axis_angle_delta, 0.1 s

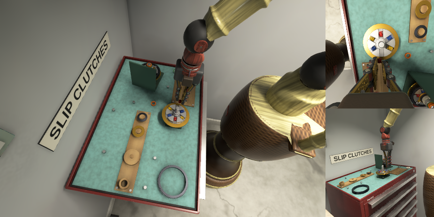R 465 154 91, 0 0 -100, 99 16 0, 11. Camera 452 542 609, 11 -51 -85, -94 -33 8

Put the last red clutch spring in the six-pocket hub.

position: 0.4 2.0 -0.8; rotation: 0.91 -0.41 -0.03 0.4; gripper: 0.8
